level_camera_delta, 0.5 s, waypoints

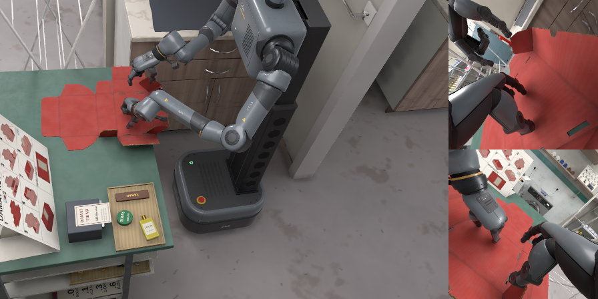R -48 1467 1376, -7 100 -2, -95 -7 -29, 46, tips 17 4 123, 27 89 124, 6 44 75, -13 40 67. L -78 1559 1252, -32 95 -2, 23 6 -97, 38, tips 14 -9 124, 27 -85 126, 6 -44 71, -13 -40 63. Base. Camera 1580, 16 79 59, 98 -20 0

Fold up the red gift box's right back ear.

R495502499500500500499t500500500i500500500m500500500r500500500 L501515497499500498510t503507500i501495500m500500502r500500502 B500500500
